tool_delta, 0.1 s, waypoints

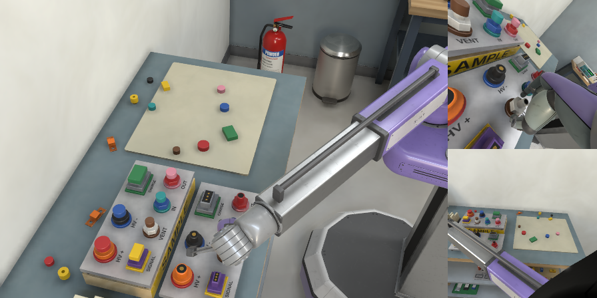R 15 1030 638, 2 100 1, 2 -2 100, 23, tips 16 18 122, 16 77 123, 6 35 83, -8 30 72, -18 31 64. Base. Camera 1086, 1 72 69, 100 -1 0

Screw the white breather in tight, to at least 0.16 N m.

R501499500502503472499t500500500i500501500m500501502r500501504l500500504 B500500500
